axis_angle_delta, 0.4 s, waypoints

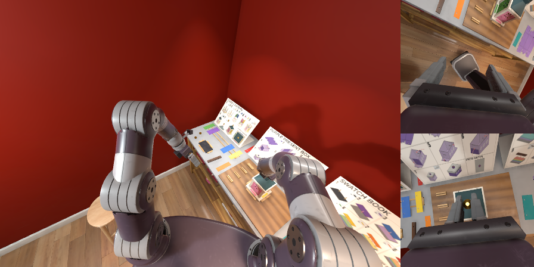R 480 -322 243, 36 -45 -82, -77 -64 0, 21. L 430 135 345, 5 -41 -91, -63 -72 29, 94. Base. Camera 23 14 966, 70 12 -71, 18 -98 0

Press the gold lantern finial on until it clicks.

right position: 0.1 -0.1 -0.5; rotation: -0.35 -0.88 0.32 0.1; gripper: 0.0
left position: 0.0 0.0 0.0
base: 0.0 0.0 0.0
